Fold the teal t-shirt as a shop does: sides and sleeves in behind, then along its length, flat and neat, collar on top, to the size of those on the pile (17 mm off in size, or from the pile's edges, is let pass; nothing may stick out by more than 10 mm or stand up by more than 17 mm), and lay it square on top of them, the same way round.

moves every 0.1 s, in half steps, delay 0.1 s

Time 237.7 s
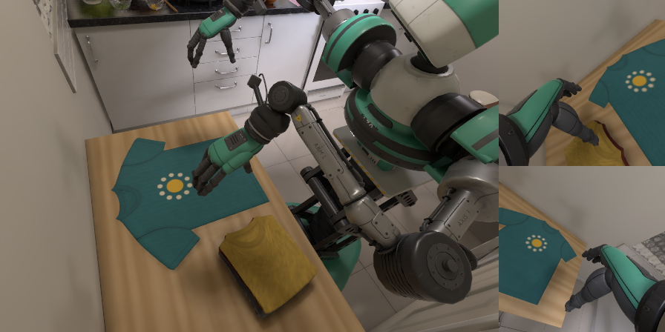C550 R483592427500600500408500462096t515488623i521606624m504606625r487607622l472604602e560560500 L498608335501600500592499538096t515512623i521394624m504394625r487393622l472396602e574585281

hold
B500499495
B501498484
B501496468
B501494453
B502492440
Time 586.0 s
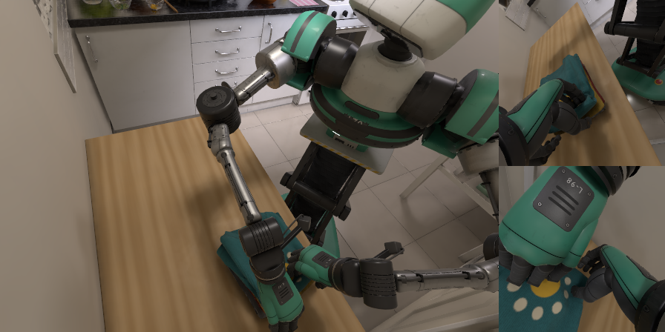C550 R533650280495600507559509420038t515519624i521571626m504571626r487572621l473573609e492596374 L554650297507599490559488420037t515478624i521426625m504425625r488428621l473426610e645601294

Rt500503500 Lm499501501
Rt500504500 Li500500501m499502501
R500500500
R498502500t500503500 Li500501500m500502500
hold
R500500500 Lm500502500
hold
Li500500501
hold
R500496500498500498500 L500498498t500501500m501500500r500499500l500499500
R500488498 L502490498498500498500
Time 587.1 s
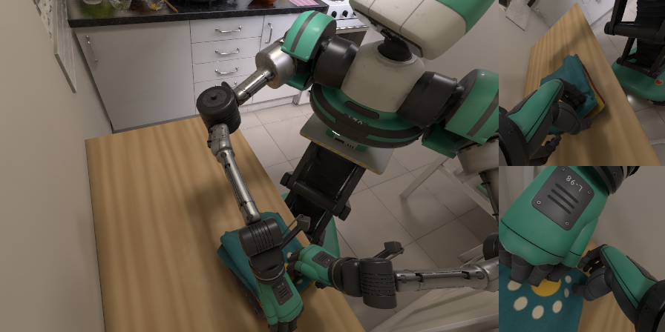C550 R533651280495600507559509420034t515522624i521571626m504571626r487572621l473573609e492596374 L554650297507599490559488420035t515478624i521428626m504429625r488428621l473426610e645601294

R503482497498502498500 L503482497m500499500
R505476497497502497500 L503476497497500497500
R502476498496500499500 L503476497i500500499
R502476498496500499500 L503478497
R502482498 L502484498498500500500
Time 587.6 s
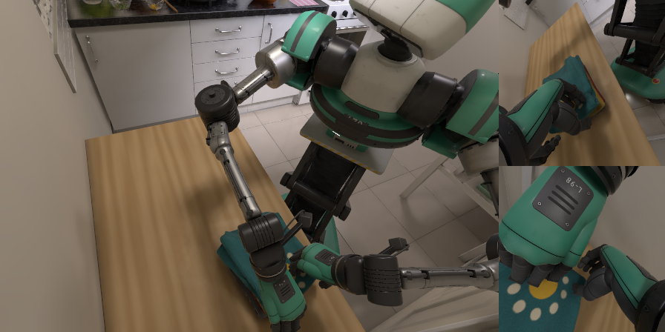C550 R533646279497600505559506419034t515522624i521571626m504571626r487572621l473573609e492595375 L555646296509599488559485420036t515479624i521428626m504428626r488427621l473425610e644599293

hold
L500498500
hold
hold
hold
R498490500498500498500t500498500i500502500m500502500r500502500l500502500
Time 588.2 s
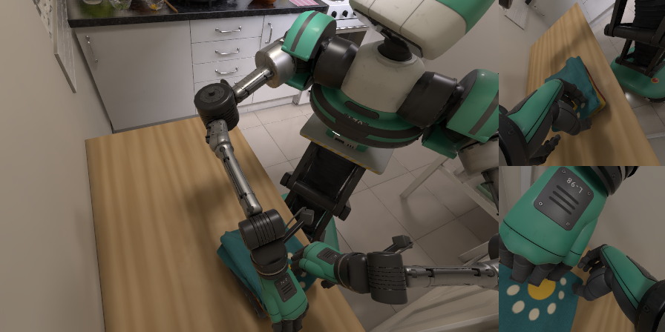C550 R534644279497600504559505419034t515522624i521571626m504571626r487572621l473573609e491594375 L555644295509599487559484420036t515479624i521428625m504428626r488427621l473425610e644598293

R496480501t500497500i500503500m500503500r500503500l500503500
R495472503497500497500t500496500i500504500m500504500r500504500l500504500
R493468503t500498500i500502500m500502500r500502500
R491466502497500497500t500496500i500504500m500503500r500504500l500504500e488482506
R494468501t500498500i500502500m500502500r500502500l500502500
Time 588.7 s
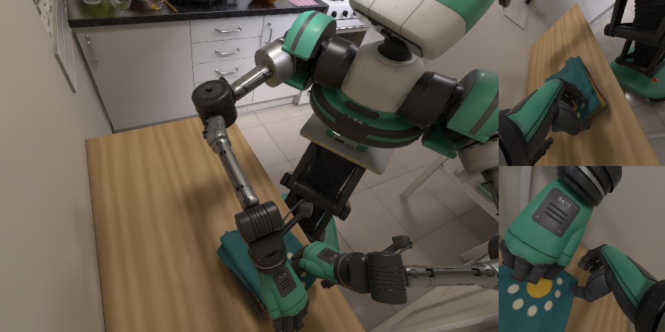C550 R533638279499600502559502419041t515519624i521575626m504575626r487575621l472578609e490593376 L555644295509599487559485420036t515479624i521428625m504428626r488427621l473425610e644598293

R496472501498500498500t500496500i500504500m500504500r500504500l500504500
R495476503498500498500
R496486501498500500500
hold
hold
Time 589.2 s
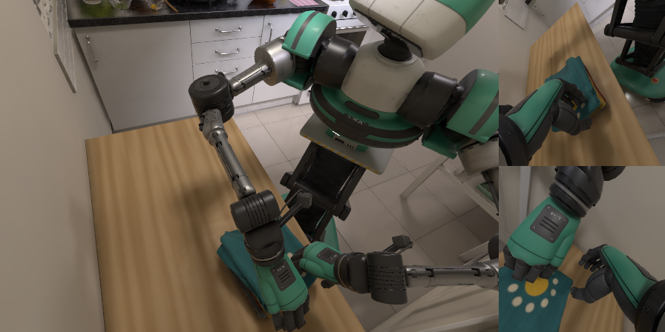C550 R531632279500600500559500419050t515515624i521579626m504580626r487580621l472582610e488590377 L555644296509599487559485420036t515479624i521428625m504428626r488427621l473425610e644598293

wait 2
L503498497 B499499500
L504498493 B498497500
R500498502 L504498491e503490497 B496495500
L507498489 B495494499
L507498485 B495493499
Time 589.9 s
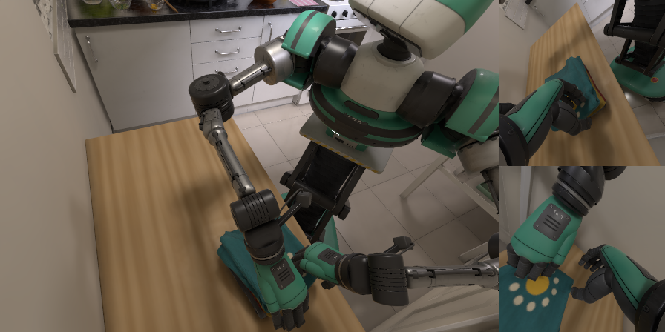C550 R531632280500600500559500419050t515515624i521579626m504580626r487580621l472582610e487590379 L556644295509599487559485420036t515479624i521428625m504428626r488427621l473425610e644597294

L511500480 B494491499
L512500474 B493490499
L512500476 B492489498
L513498476 B492489498
L514498472500498498500 B492488498
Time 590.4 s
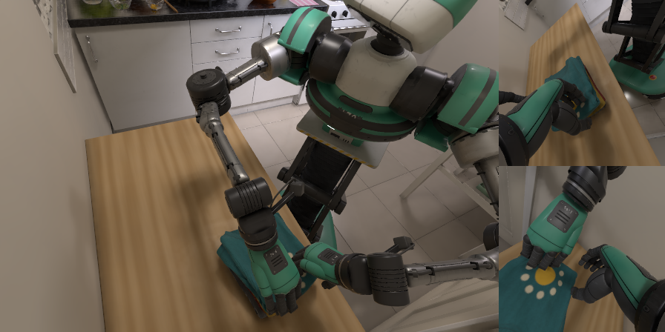C550 R528632286500600500559500419050t515515624i521579626m504580626r487580621l472582610e485590385 L555644295509599487558485420036t515479624i521428625m504428626r488427621l473425610e643597299

L515500471 B491487498
L515500469 B491486498
L515498471 B490486498
L515498469 B491487498
L515500469 B491487498
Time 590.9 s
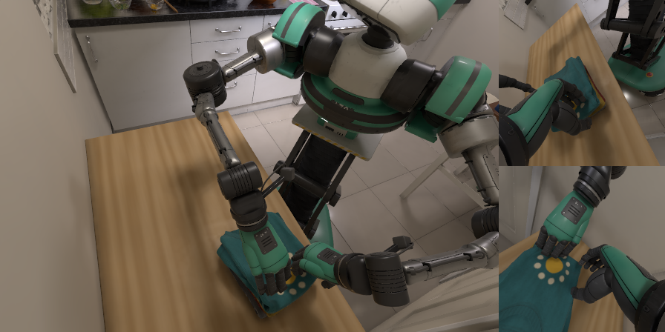C550 R524632295500600500558500419050t515515624i521579626m504580626r487580621l472582610e482590393 L555643295510599488558484420036t515479624i521428625m504428626r488427621l473425610e641596306

L515500469 B491487498
L513500470500498500500 B491488498
L512498474 B492489498
L513498476 B492489499
L511500478 B493490499
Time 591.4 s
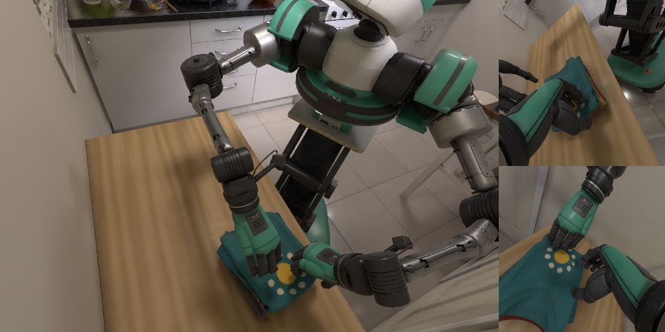C550 R520632303500600500557500418050t515515624i521579626m504580626r487580621l472582610e479590402 L555643295510599488558484420036t515479624i521428625m504428626r488427621l473425610e638595313

L508498481 B494491499
L508498483 B495493499
L507500485 B496494499
L507500489 B497496499
B498497499
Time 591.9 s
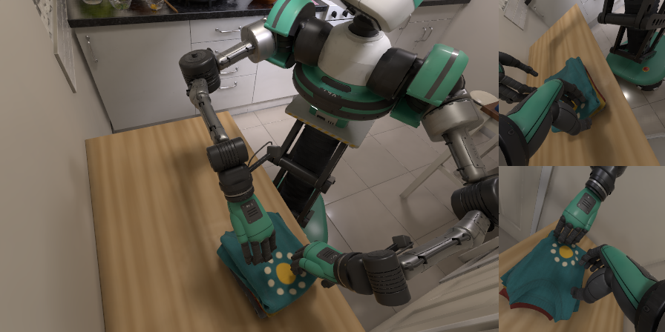C550 R518632309500600500557500418050t515515624i521579626m504580626r487580621l472582610e477590407 L555643296510599488558484420036t515479624i521428625m504428626r488427621l473425610e635595318

L500500498
hold
hold
hold
hold
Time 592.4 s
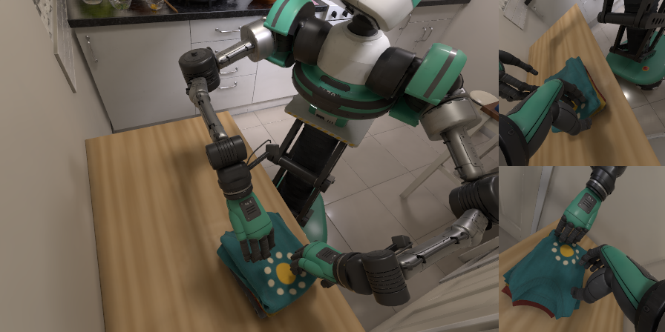C550 R518632309500600500557500418050t515515624i521579626m504580626r487580621l472582610e477590408 L555644295510599488558484420036t515479624i521428625m504428626r488427621l473425610e635595319

hold
R495498503500510500500t500498500i500502500m500502500r500502500l500502500 L503482503500498500500
R489498504500518500500 L509468506500496500500
R487498505500522500500t500496500i500503500m500503500r500503500l500503500 L511460507502496502500
R487500505500524500500t500498500 L512460509502496502500
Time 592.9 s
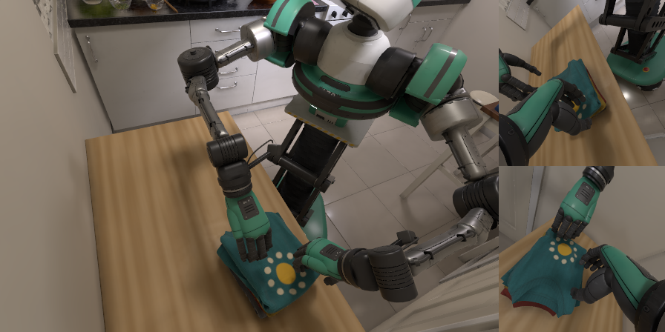C550 R516632310500600500550500413053t515513624i521581626m504581626r487581621l472584610e476590410 L556639296510599488559485421036t515479624i521428625m504428626r488427621l473425610e636594319

R487500503500524500500t501496500i500504500m500504500r500504500l500503500 L513460507502494502500
R489500504500524500500t501498500i500502500m500502500r500502500 L512460509502494500500
R489500504500526500500t500496500i500504500m500504500r500504500l501502500 L512458509502494500500
R491500502502526500500i500502500m500502500r501502500l500502500 L514454509502494500500
R494498501502526500500t500495500i500504500m500504500r501504500l500503499 L518450512502494502500
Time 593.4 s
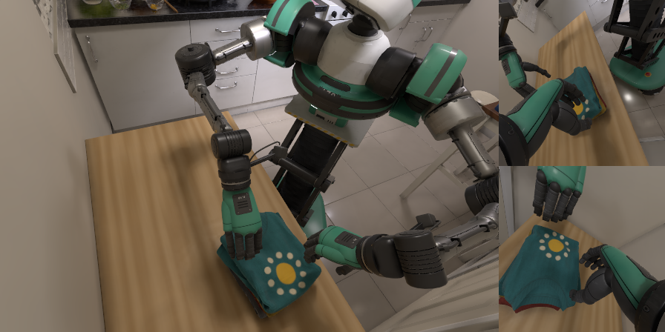C550 R513632311501600500528500404063t515508624i521586626m504586626r487586621l472589609e473589413 L559628298508599490564487424036t515479624i521428625m504428626r488427621l473425610e641591319

R494498501500526500500t500497500i500502500m500502500r500502500 L520448513502492502500
R494500501500528500500t500495500i500505500m500505500r500505500l500505498 L522446513502492502500
R494502501500530500500t500498500i500503500m500503500r500503500l500504499e501494496 L521444515502492502500
R496502499500530500500t500494500i499506500m500506500r500506500l500507497 L523444517503492503500
R498502500500532500500t500497500i499502500m500503500r500503500l500504498 L523444515504492501500e525476506
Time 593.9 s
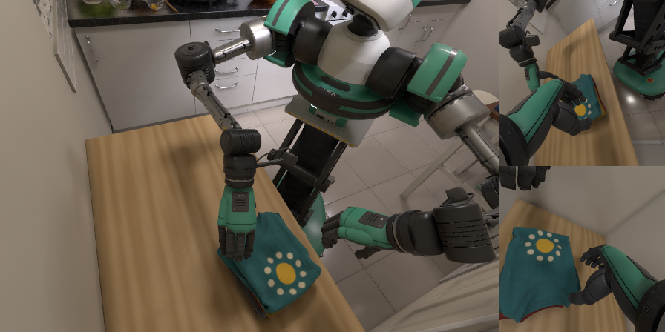C550 R511632311500600500502500400073t515503624i521591626m504591626r488591622l473592608e473588413 L565614302507599491569489429036t515479624i521428625m504428626r488427621l473425610e647587320

R498504500502532500500t500493500i500506500m500506500r500506500l500506497 L523444515504492501500
R496504499502534500500t500497500i500503500m500503500r500503500l500502499 L523446515503492503500
R496506499500534500500t500494500i500506500m500506500r500507500l500503499 L523450515503492503500
R498508502500534500500t500497500i500503500m500503500r500504500l500501500 L521452515502494500500
R498508502502534500500t500494499i500505499m500506499r500506500l500505498 L517456514502494500500
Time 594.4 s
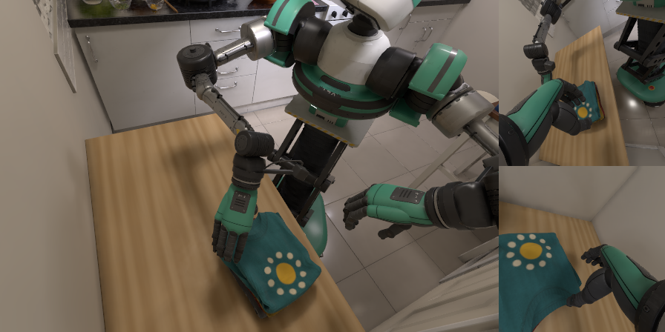C550 R510634310500600500471500404090t515494624i521600626m504599626r488600622l472599605e475588410 L571600306505600495574493434036t515479624i521428625m504428626r488427621l473425610e653581322

R498508500502534500500t500497499i500503499r500503500e512498482 L515460514502494502500
R498508500500532500500t500496499i500504499m500505500r500504500l499505497e512498484 L514466509502494502500
R500508498500530500500t500499500i500501500m500501500r500501500l499502499 L513474507502496500500
R498510500502530500500t500497499i500502499m500502500r500503500l499503498 L509480506502498500500
R498512500502528500500r500502500 L505488505
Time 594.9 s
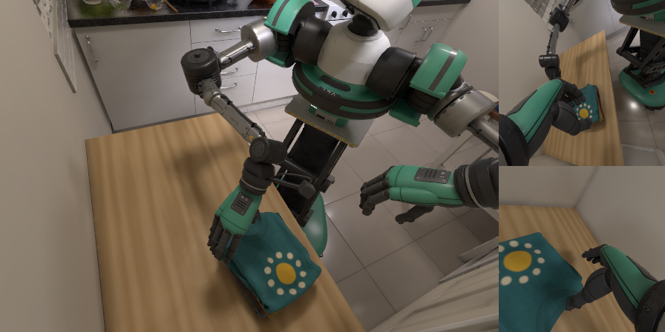C550 R510636310501600500444500417096t515489623i521604625m504604625r487605622l472602604e478589406 L575591309504600496577494437036t515479624i521428625m504428626r488427621l473425610e656579323

R500514500500526500500
R502516498500524500500i500501500
R502520498500522500500
R502524498500522500500
R500526498502522500500
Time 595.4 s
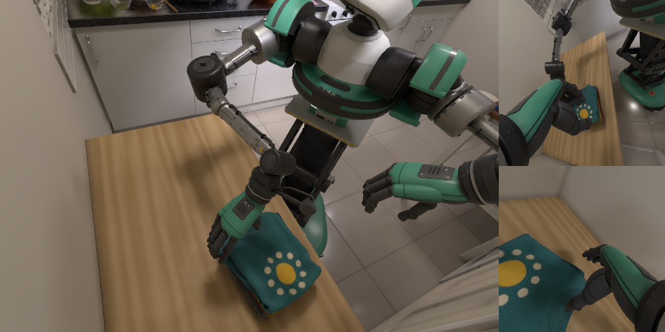C550 R510640310501600500426500432096t515487623i521606624m504606625r487607622l472601604e483592402 L575590309504600497578495437036t515479624i521428625m504428626r488427621l473425610e657578323

R503524497502518500500
R502516498500510500500
hold
hold
hold
hold
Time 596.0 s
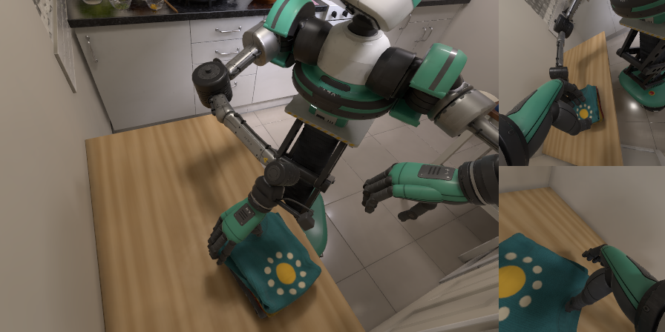C550 R510645310500600500420500441096t515487623i521606624m504606625r487607622l472601604e486594400 L575590309504600497577495437036t515479624i521428625m504428626r488427621l473425610e657578323

hold
hold
R498498500
hold
hold
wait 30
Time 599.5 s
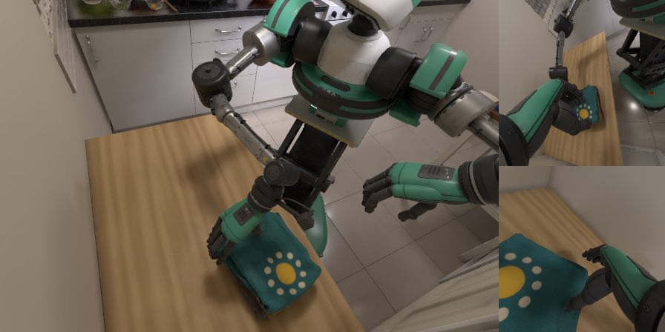C550 R510644310500600500420500440096t515487623i521606624m504606625r487607622l472603603e486594400 L575590309504600497577495437036t515479624i521428625m504428626r488427621l473425610e657578323

R500502500500502500500l500502499
R500506500
R498510500
R498510500500500502500
R498510500
R498512500e500498498
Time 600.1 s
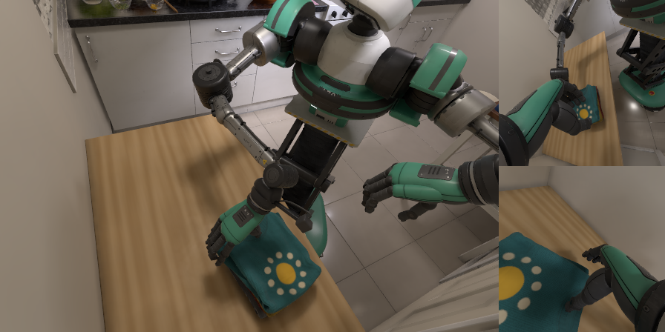C550 R509646309500600500419500441096t515487623i521606624m504606625r487607622l472604602e486595399 L575590309504600497577495437036t515479624i521428625m504428626r488427621l473425610e657578323

R498512500
R498510500
R500510500 L500498500
R500508500
R500508500
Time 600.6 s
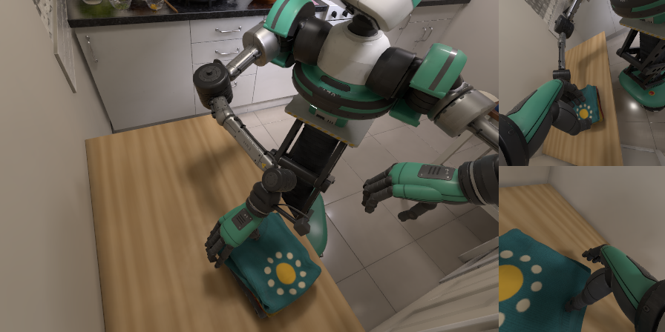C550 R509649309500600500419500441096t515487623i521606624m504606625r487607622l472604602e487595399 L575590309504600497577495437036t515479624i521428625m504428626r488427621l473425610e657578323

R500510502
R500510502
R500510500t500501500
R500510500
R500508500t501501501
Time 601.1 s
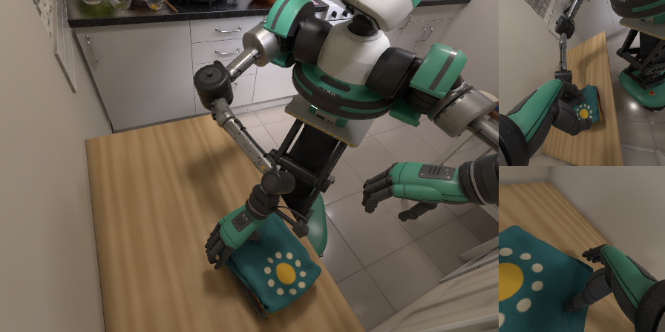C550 R509651309500600500419500441096t515487622i521606624m504606625r487607622l472604602e487596400 L575590309504600497577495437036t515479624i521428625m504428626r488427621l473425610e657578323

R500500500t501502501
hold
hold
Rt501502500
R500500502
